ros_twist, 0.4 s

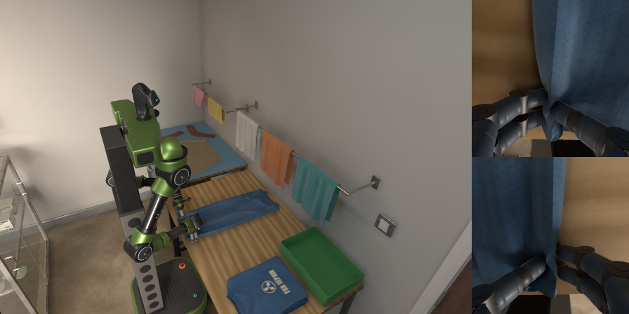R 176 -97 17, 0 8 -100, 0 -100 -8, 10, tips 0 -14 144, 12 14 146, -12 14 146. L 176 103 15, 1 -7 -100, 1 -100 7, 1, tips 0 8 141, 12 -10 144, -12 -10 144. Base. Camera -174 -1233 1349, 41 73 -54, 88 -48 3

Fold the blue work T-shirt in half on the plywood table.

right_twist: {linear: {x: -0.001, y: 0.009, z: 0.003}, angular: {x: 0.00, y: 0.00, z: 0.00}}
right_gripper: {position: 0.000}
right_thumb: {thumb_x: 0.000, thumb_y: 0.057, thumb_z: -0.036}
right_index: {index_x: 0.000, index_y: -0.048, index_z: -0.024}
right_middle: {middle_x: 0.000, middle_y: -0.048, middle_z: -0.024}
left_twist: {linear: {x: 0.000, y: -0.008, z: -0.001}, angular: {x: 0.00, y: 0.00, z: 0.00}}
left_gripper: {position: 0.000}
left_thumb: {thumb_x: 0.000, thumb_y: -0.029, thumb_z: -0.018}
left_index: {index_x: 0.000, index_y: 0.025, index_z: -0.013}
left_middle: {middle_x: 0.000, middle_y: 0.025, middle_z: -0.013}
cmd_vel: {linear: {x: 0.000, y: 0.000}, angular: {z: 0.000}}
